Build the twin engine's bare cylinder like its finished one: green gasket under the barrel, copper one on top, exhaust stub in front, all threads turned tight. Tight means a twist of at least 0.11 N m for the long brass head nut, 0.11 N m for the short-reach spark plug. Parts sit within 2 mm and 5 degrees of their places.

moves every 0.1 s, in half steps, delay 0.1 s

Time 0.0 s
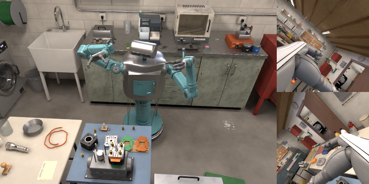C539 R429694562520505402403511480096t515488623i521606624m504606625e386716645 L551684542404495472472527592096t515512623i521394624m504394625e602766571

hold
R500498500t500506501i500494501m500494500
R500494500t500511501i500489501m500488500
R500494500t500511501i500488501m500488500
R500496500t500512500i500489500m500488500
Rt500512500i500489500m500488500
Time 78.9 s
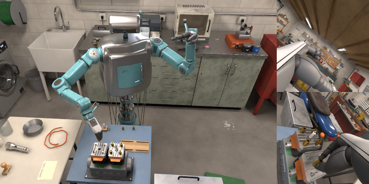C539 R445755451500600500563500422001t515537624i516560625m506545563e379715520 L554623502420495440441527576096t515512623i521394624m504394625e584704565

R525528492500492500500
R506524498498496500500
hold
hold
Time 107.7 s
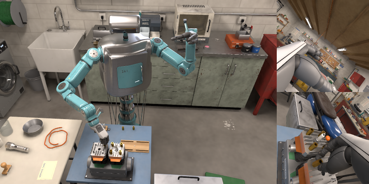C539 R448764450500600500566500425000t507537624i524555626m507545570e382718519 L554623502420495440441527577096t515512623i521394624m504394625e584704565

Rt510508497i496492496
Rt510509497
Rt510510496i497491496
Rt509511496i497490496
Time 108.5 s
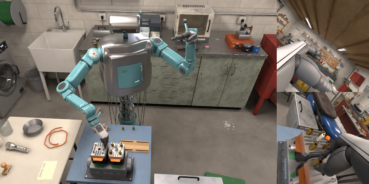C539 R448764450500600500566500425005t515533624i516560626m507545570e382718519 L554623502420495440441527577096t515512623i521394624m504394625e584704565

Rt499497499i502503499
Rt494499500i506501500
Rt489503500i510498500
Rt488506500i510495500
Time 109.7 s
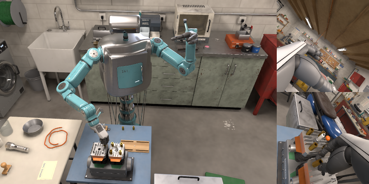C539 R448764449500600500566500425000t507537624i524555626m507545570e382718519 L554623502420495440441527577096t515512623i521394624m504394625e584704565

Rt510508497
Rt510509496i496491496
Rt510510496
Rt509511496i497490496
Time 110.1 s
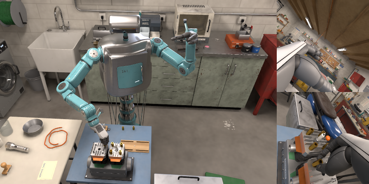C539 R448764449500600500566500425002t512535624i519557625m507545570e382718519 L554623502420495440441527577096t515512623i521394624m504394625e584704565

hold
Rt503499500i498502500
Rt502496500i499505500
Rt500496500i500505500
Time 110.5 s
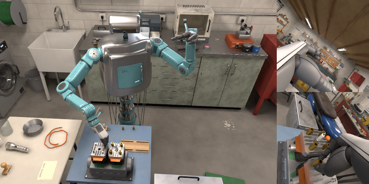C539 R448764450500600500566500425006t516532624i516560625m507545570e382718519 L554623502420495440441527577096t515512623i521394624m504394625e584704565

Rt496498500i504503500
Rt491501500i509499500
Rt488505500i511495500
Rt491507500i508494500
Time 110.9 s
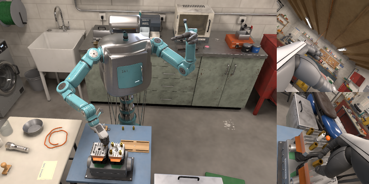C539 R448764450499600500566500425006t507532624i524561626m507545570e382718519 L554623502420495440441527577096t515512623i521394624m504394625e584704565

Rt498508499i502493499
Rt506510499i497491498
Rt509511498i494489497
Rt510506499i496493498
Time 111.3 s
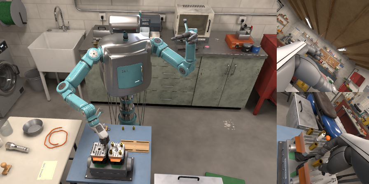C539 R448764450499600500566500425000t506539624i525554625m507545570e382718519 L554623502420495440441527577096t515512623i521394624m504394625e584704565

hold
Rt510506498i497493497
Ri496493497
Rt510508497i496492496
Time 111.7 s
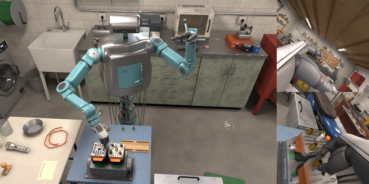C539 R448764449500600500566500425000t508537624i523555626m507545570e382718519 L554623502420495440441527577096t515512623i521394624m504394625e584704565

Rt510509497i496491496
Rt510510496i497491496
Rt509511496i497490496
Rt508512496
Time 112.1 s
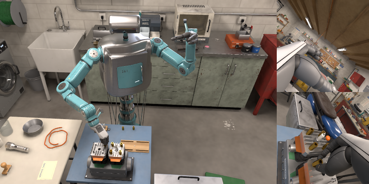C539 R448764449500600500566500425002t513534624i518558626m507545570e382718519 L554623502420495440441527577096t515512623i521394624m504394625e584704565

Rt503500500i498501500
Rt502497500i499504500
Rt501496500i499505500
Rt498497500i502503500
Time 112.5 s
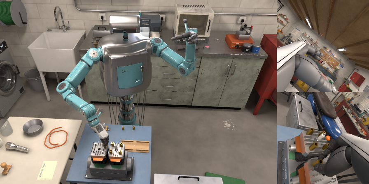C539 R448764450499600500566500425007t516531624i516561626m507545570e382718519 L554623502420495440441527577096t515512623i521394624m504394625e584704565

Rt492500500i507501500
Rt489504500i511497500
Rt489506500i510494500
Rt495507499i505493499
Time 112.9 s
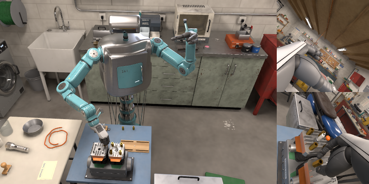C539 R448764450499600500566500425004t505533624i527560626m507545570e382718519 L554623502420495440441527577096t515512623i521394624m504394625e584704565

Rt502509499i498491498
Rt508511498i494489497
Rt509510498i494490497
Rt510506499i497494498
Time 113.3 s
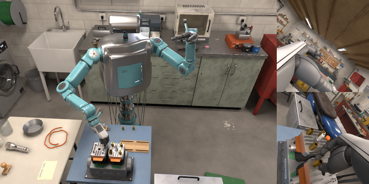C539 R448764450500600500566500425000t505539624i524554625m507545570e382718519 L554623502420495440441527577096t515512623i521394624m504394625e584704565

Ri497494498
Rt510507498i497493497
Rt510508497i496493496
Rt510509497i496492496
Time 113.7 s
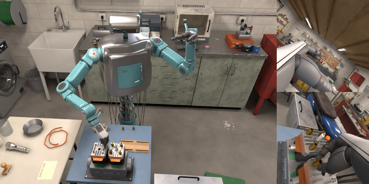C539 R448764450500600500566500425000t508537624i522556626m507545570e382718519 L554623502420495440441527577096t515512623i521394624m504394625e584704565

Rt510510496
Rt509511496i497490496
Rt508512496
Rt507512496
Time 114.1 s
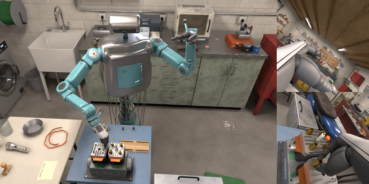C539 R448764449500600500566500425002t513534624i517558625m507545570e382718519 L554623502420495440441527577096t515512623i521394624m504394625e584704565

Rt503498500i499503500
Rt502495499i499505500
Rt500496499i501505500
Rt495498500i505502500
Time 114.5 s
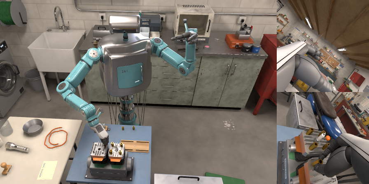C539 R448764450499600500566500425008t516531624i516562625m507545570e382718519 L554623502420495440441527577096t515512623i521394624m504394625e584704565

Rt490502500i510498500
Rt488506500i511495500
Rt492507500i507494500
Rt500508500i501493499
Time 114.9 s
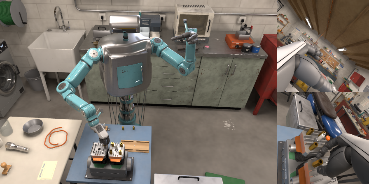C539 R448764450499600500566500425002t504535624i528558626m507545570e382718519 L554623502420495440441527577096t515512623i521394624m504394625e584704565

Rt506510499i495490498
Rt509511498i494489496
Rt510506499i496493498
hold
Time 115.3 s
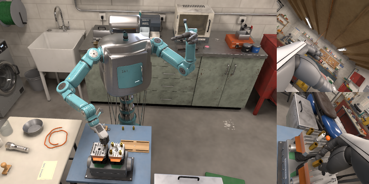C539 R448764450499600500566500425000t506539624i525554625m507545570e382718519 L554623502420495440441527577096t515512623i521394624m504394625e584704565

Rt510506498i497493497
R500502500i496493496
Rt510508497i496492496
Rt510510496i496492496
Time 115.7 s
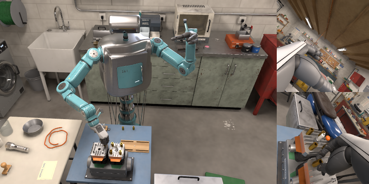C539 R448764449500600500566500425000t509536624i522556625m507545570e382718519 L554623502420495440441527577096t515512623i521394624m504394625e584704565

Ri496491496
Rt509511496
hold
Rt503499500i499501500
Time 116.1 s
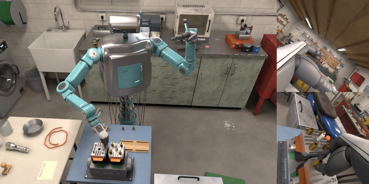C539 R448764449499600500566500425002t515534624i516558625m507545570e382718519 L554623502420495440441527577096t515512623i521394624m504394625e584704565

Rt502496500i499505500
Rt500496500
Rt497498500i503503500
Rt492501499i508500500
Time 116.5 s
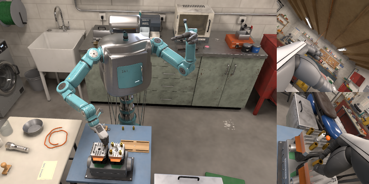C539 R448764450499600500566500425009t515530624i517562625m507545570e382718519 L554623502420495440441527577096t515512623i521394624m504394625e584704565

Rt488504500i511496500
Rt489506500i509494500
Rt496507500i503493500
Rt504509499i497491498
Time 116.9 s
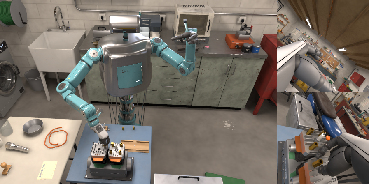C539 R448764450499600500566500425000t503536624i528557625m507545570e382718519 L554623502420495440441527577096t515512623i521394624m504394625e584704565

Rt509511498i494489497
Rt510507499i495492498
hold
Rt510506499i497493497
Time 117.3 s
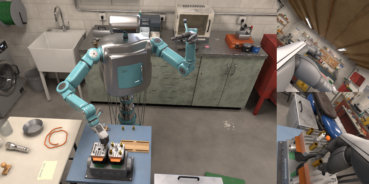C539 R448764450500600500566500425000t507538624i524555626m507545570e382718519 L554623502420495440441527577096t515512623i521394624m504394625e584704565

Rt510507498i497493496
Rt510508497i497492496
Rt510509496i496491496
hold
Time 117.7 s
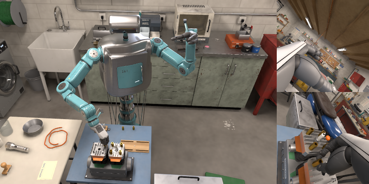C539 R448764449499600500566500425000t510536624i521557626m507545570e382718519 L554623502420495440441527577096t515512623i521394624m504394625e584704565

Rt509511496i497490496
hold
Rt504500500i497501500
Rt503497500i498503500
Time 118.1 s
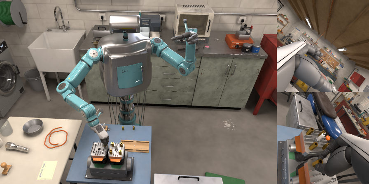C539 R448764449500600500566500425003t515534624i516558626m507545570e382718519 L554623502420495440441527577096t515512623i521394624m504394625e584704565

Rt502496500i499505500
Rt499497500i502504500
Rt493499500i506502500
Rt489503500i510497500
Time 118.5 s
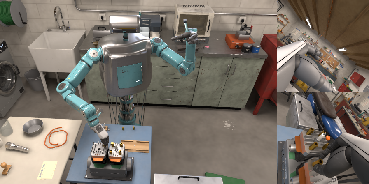C539 R448764450499600500566500425009t514530624i518563626m507545570e382718519 L554623502420495440441527577096t515512623i521394624m504394625e584704565

Rt488506500i510494500
Rt494507499i506494499
Rt502508499i500492499
Rt507510498i495490497
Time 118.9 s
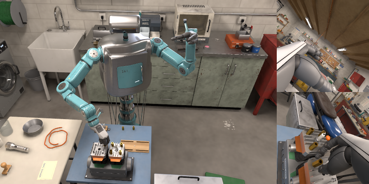C539 R448764450499600500566500425000t504537624i527556625m507545570e382718519 L554623502420495440441527577096t515512623i521394624m504394625e584704565

Rt509510498i494489496
Rt509506499i496493497
R500500500i497493498
Rt510507498i497493497
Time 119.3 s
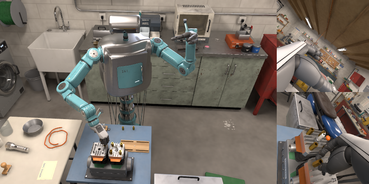C539 R448764449499600500566500425000t507538624i524555625m507545570e382718519 L554623502420495440441527577096t515512623i521394624m504394625e584704565

Ri496492497
Rt510508497i496492496
Rt510509497i496491496
Rt510511496i497490496
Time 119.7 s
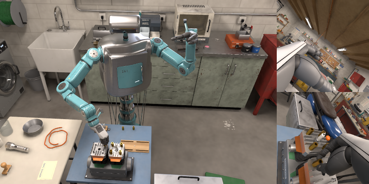C539 R448764449499600500566500425001t511535624i520557626m507545570e382718519 L554623502420495440441527577096t515512623i521394624m504394625e584704565

Ri498490496
hold
Rt502499500i498502500
Rt502496500i499505500
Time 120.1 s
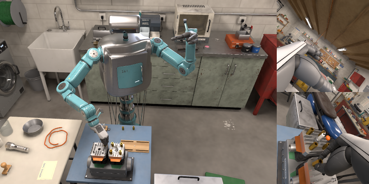C539 R448764450499600500566500425003t515534624i516559626m507545570e382718519 L554623502420495440441527577096t515512623i521394624m504394625e584704565

Rt501496500
Rt496498500i504502500
Rt491501500i509499500
Rt488505500i511496500
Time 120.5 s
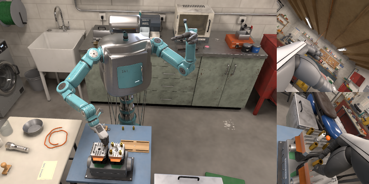C539 R448764450499600500566500425008t511531624i521562626m507545570e382718519 L554623502420495440441527577096t515512623i521394624m504394625e584704565

Rt491506499i508494499
Rt498507499i502493499
Rt505509499i496490498
Rt509511498i494489497
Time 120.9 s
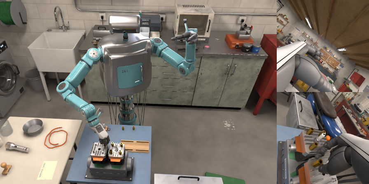C539 R448764450499600500566500425000t505538624i526554625m507545570e382718519 L554623502420495440441527577096t515512623i521394624m504394625e584704565

Rt510507499i496493498
hold
Ri496493497
Rt509507498
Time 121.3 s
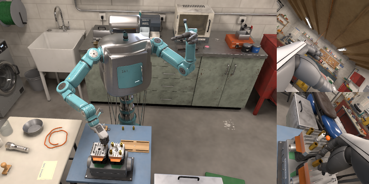C539 R448764449500600500566500425000t508538624i524555626m507545570e382718519 L554623502420495440441527577096t515512623i521394624m504394625e584704565

Rt510508497i496492496
Rt510509496i496491496
hold
Rt509511496i498490496
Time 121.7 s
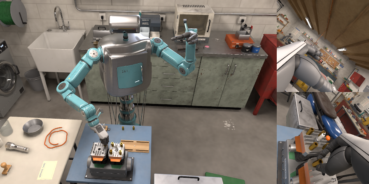C539 R448764449500600500566500425002t512535624i519557626m507545570e382718519 L554623502420495440441527577096t515512623i521394624m504394625e584704565

Ri499489496
Rt503500500i498501500
Rt502497500i498504500
Rt501496500i499505500
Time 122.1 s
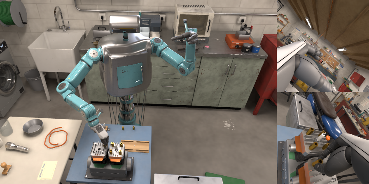C539 R448764450500600500566500425005t515533624i516560626m507545570e382718519 L554623502420495440441527577096t515512623i521394624m504394625e584704565

Rt498497500i502503500
Rt492500500i507501500
Rt489504500i511497500
Rt489506500i510494500
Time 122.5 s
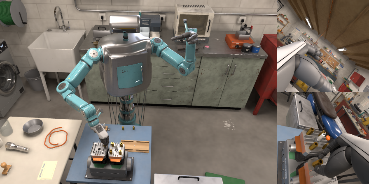C539 R448764450499600500566500425007t509531624i523562626m507545570e382718519 L554623502420495440441527577096t515512623i521394624m504394625e584704565

Rt495507499i505493499
Rt503509499i499491498
Rt509511498i495489497
Rt509510498i494490497
